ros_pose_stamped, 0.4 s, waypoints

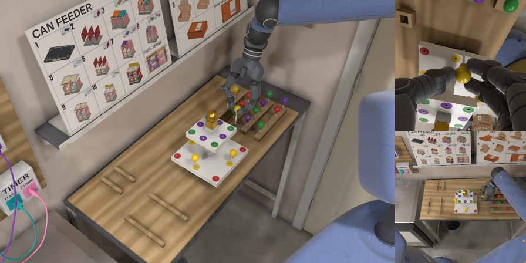R 754 -116 196, -18 29 -94, -76 -65 -5, 12, tips 0 -17 176, 15 17 177, -15 17 177. Base. Camera -127 400 1091, 65 -27 -71, -38 -93 1
pose: {position: {x: 0.7542, y: -0.1161, z: 0.1962}, orientation: {x: -0.895, y: 0.410, z: 0.144, w: 0.096}}
gripper: {position: 0.0120}
thumb: {thumb_x: 0.0000, thumb_y: -0.0175, thumb_z: 0.1758}
index: {index_x: 0.0152, index_y: 0.0174, index_z: 0.1775}
middle: {middle_x: -0.0152, middle_y: 0.0166, middle_z: 0.1771}
base: {forward: 0.0000, left: 0.0000, turn_left: 0.000}

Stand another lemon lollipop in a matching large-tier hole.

pose: {position: {x: 0.7422, y: -0.0759, z: 0.1796}, orientation: {x: -0.920, y: 0.347, z: 0.156, w: 0.097}}
gripper: {position: 0.0002}
thumb: {thumb_x: 0.0000, thumb_y: -0.0059, thumb_z: 0.1710}
index: {index_x: 0.0152, index_y: 0.0088, index_z: 0.1743}
middle: {middle_x: -0.0152, middle_y: 0.0093, middle_z: 0.1744}
